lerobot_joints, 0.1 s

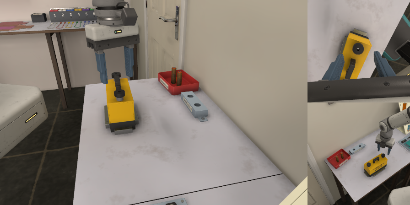R joints -25 10 127 0 43 67, 411 165 980, 0 -1 -100, -66 -75 1, 59. Torso joints 493. Base. Camera 605 -312 1182, -18 86 -49, 98 20 -1
{"j1.pos": -25.3, "j2.pos": 10.5, "j3.pos": 126.9, "j4.pos": -0.3, "j5.pos": 42.9, "j6.pos": 66.6, "grip.pos": 54, "t1.pos": 493.1, "forward.pos": 0.0, "left.pos": 0.0, "turn_left.pos": 0.0}

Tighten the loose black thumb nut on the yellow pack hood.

{"j1.pos": -26.1, "j2.pos": 7.1, "j3.pos": 126.7, "j4.pos": 0.0, "j5.pos": 46.8, "j6.pos": 46.6, "grip.pos": 90, "t1.pos": 493.1, "forward.pos": -0.1, "left.pos": 0.0, "turn_left.pos": 0.0}
